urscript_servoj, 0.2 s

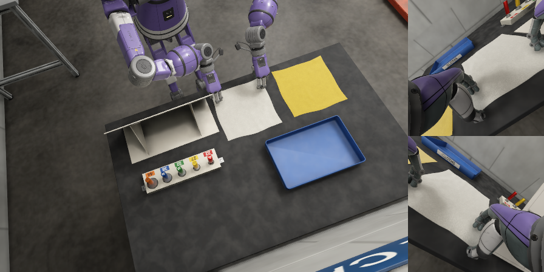R joints 94 12 -112 109 -148 90 -60, 414 30 15, 1 0 -100, 98 -19 2, 48, tips 15 16 124, 23 78 125, 6 79 125, -10 40 66. L joints 54 64 -62 116 31 -51 51, 453 235 15, 1 0 -100, -98 19 -1, 48, tips 15 -15 124, 24 -78 125, 6 -78 125, -10 -40 67. Torso joints 476. Base. Camera 1012 -238 1092, -38 10 -92, 47 88 -10
servoj([1.6435, 0.2150, -1.9587, 1.9003, -2.5872, 1.5710, -1.0452]) # right
rq_move(128) # right
set_thumb([0.015, 0.016, 0.124]) # right
set_index([0.023, 0.078, 0.125]) # right
set_middle([0.006, 0.079, 0.125]) # right
set_ring([-0.010, 0.040, 0.066]) # right
servoj([0.9435, 1.1235, -1.0780, 2.0184, 0.5370, -0.8833, 0.8823]) # left
rq_move(128) # left
set_thumb([0.015, -0.015, 0.124]) # left
set_index([0.024, -0.078, 0.125]) # left
set_middle([0.006, -0.078, 0.125]) # left
set_ring([-0.010, -0.040, 0.067]) # left
set_torso([0.476])
set_base([0.000, 0.000, 0.0000])

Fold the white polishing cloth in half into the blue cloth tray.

servoj([1.6395, 0.2131, -1.9627, 1.8931, -2.5916, 1.5657, -1.0442]) # right
set_thumb([0.015, 0.016, 0.125]) # right
set_index([0.024, 0.078, 0.126]) # right
set_middle([0.007, 0.079, 0.125]) # right
set_ring([-0.010, 0.040, 0.067]) # right
servoj([0.9407, 1.1194, -1.0793, 2.0106, 0.5345, -0.8784, 0.8809]) # left
rq_move(127) # left
set_thumb([0.015, -0.016, 0.124]) # left
set_middle([0.007, -0.078, 0.125]) # left
set_ring([-0.010, -0.041, 0.066]) # left
